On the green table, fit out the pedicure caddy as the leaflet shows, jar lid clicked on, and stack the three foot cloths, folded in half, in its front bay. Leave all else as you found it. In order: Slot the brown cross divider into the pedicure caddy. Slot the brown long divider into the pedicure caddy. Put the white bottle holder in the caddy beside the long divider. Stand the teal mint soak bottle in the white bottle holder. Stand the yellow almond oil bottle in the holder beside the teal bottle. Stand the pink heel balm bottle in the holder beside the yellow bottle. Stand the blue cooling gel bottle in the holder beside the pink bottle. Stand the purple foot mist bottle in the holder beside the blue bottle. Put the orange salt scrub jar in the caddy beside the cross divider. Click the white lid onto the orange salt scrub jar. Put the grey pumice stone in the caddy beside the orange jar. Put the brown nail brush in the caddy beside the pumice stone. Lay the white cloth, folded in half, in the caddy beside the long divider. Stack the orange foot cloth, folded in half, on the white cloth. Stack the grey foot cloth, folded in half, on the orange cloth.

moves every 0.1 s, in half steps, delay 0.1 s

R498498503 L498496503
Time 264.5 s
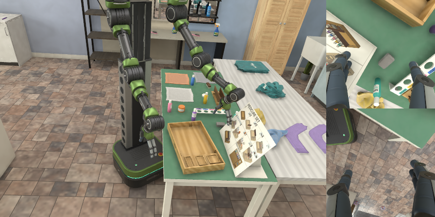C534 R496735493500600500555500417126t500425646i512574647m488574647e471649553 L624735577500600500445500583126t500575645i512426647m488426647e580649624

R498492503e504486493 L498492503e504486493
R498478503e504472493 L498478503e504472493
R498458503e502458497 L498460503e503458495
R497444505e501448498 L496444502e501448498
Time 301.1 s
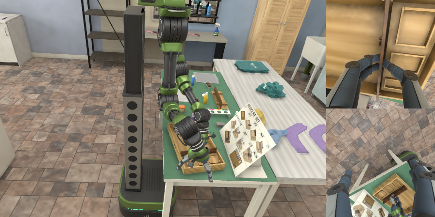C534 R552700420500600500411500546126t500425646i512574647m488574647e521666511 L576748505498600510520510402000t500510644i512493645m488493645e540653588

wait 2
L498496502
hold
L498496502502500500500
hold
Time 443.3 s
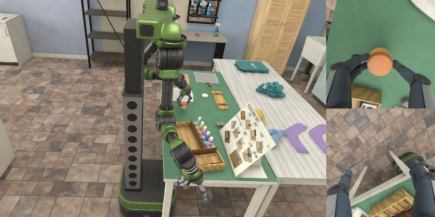C534 R552735420500600500411500546126t500425646i512574647m488574647e521700510 L563742629500600500589500545048t500532645i512468646m488467647e464681647

L527440399500512502500
L518444393500512502500
L508450390500512502500
L500454388498512502500
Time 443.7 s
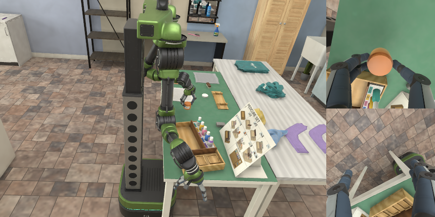C534 R552735420500600500411500546126t500425646i512574647m488574647e521700510 L567733613500600500592500539048t500532645i512468646m488467647e481688658

L494458386498510502500
L490462384498510502500
L488468384500510502500
L486472382500510502500
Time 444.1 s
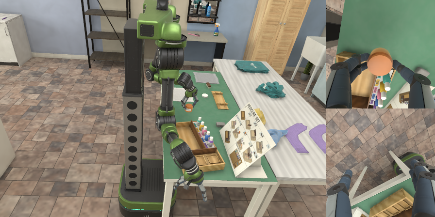C534 R552735420500600500411500546126t500425646i512574647m488574647e521700510 L567727594499600500594501533048t500532645i512468646m488467647e499695656

L488476382498510502500
L492480380498508502500
R498498502 L496484382498508500500
L500486382498508500500
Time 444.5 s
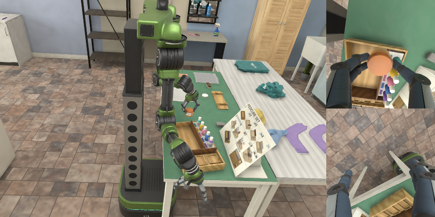C534 R552735420500600500411500546126t500425646i512574647m488574647e521700510 L565723575499600500596501528048t500532645i512468646m488467647e512700644

L504488382498510500500
L510490382500510500500
L514490381500510498500
L518492381500510498500
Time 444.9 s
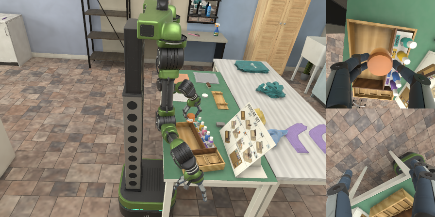C534 R552735420500600500411500546126t500425646i512574647m488574647e521700510 L566722556499600500597501523048t500532645i512468646m488467647e520701628

L522492383498508498500
L524492385498508498500
L526492385498508498500
L528494385498508500500
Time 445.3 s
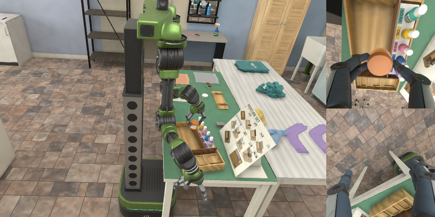C534 R552735420500600500411500546126t500425646i512574647m488574647e521700510 L570721537500600500598500519048t500532645i512468646m488467647e526699611

L530494387498508500500
L534498387498508500500
L540502389498508500500
L546508392498508500500
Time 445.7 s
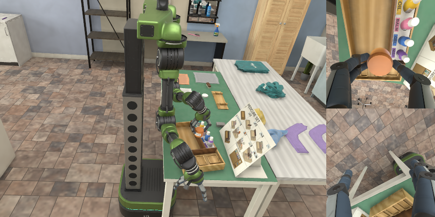C534 R552735420500600500411500546126t500425646i512574647m488574647e521700511 L575721518499600500599500515048t500532645i512468646m488467647e531693595

L553516400498508498500
L559526408498508498500
L563538424498508498500
L566548440498506500500
